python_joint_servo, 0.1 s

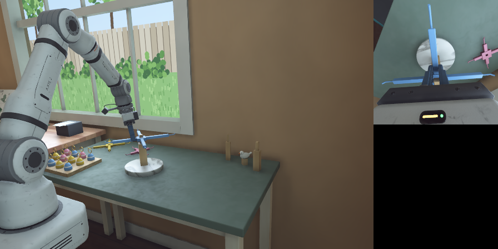R joints -11 28 104 -9 44 63, 592 83 159, 9 -9 -99, 71 71 0, 13. Torso joints 415. Camera -278 -691 487, 84 48 -24, 48 -88 -5
arm.servo_j([-0.199, 0.490, 1.816, -0.156, 0.767, 1.094])
arm.gripper.move(0.013)
torso.move(0.415)

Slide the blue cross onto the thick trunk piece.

arm.servo_j([-0.199, 0.497, 1.825, -0.159, 0.750, 1.099])
arm.gripper.move(0.008)
